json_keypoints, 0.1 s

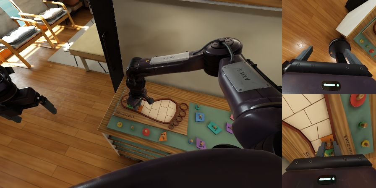R 483 -107 42, 0 0 -100, -61 79 0, 25. L 435 289 255, 0 0 -100, 0 -100 0, 110. Base. Camera 126 -20 679, 56 -17 -81, -29 -96 0
{"right": {"points": [483.6, -106.9, 161.9, 497.2, -125.0, 41.9, 469.6, -88.9, 41.9]}, "left": {"points": [435.3, 288.7, 375.2, 435.1, 223.7, 255.2, 435.1, 353.7, 255.1]}, "base": [0.0, 0.0, 0.000]}

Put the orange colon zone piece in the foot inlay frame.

{"right": {"points": [483.5, -107.0, 162.1, 497.3, -125.0, 42.1, 469.7, -88.9, 42.1]}, "left": {"points": [435.2, 288.7, 375.1, 435.1, 223.8, 255.1, 435.1, 353.8, 255.2]}, "base": [0.0, -0.1, 0.000]}
